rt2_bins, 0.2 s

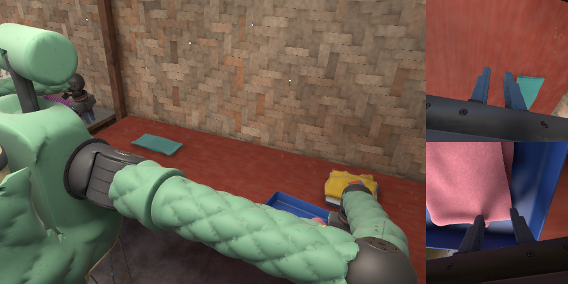R 503 -730 826, -1 8 -100, 15 -99 -8, 41. L 604 486 971, 21 -1 -98, 98 0 21, 22. Base. Camera -353 -722 1644, 77 42 -49, 48 -88 0

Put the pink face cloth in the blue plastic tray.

0 128 129 129 132 129 128 160 128 128 128 128 128 128 204 128 128 128
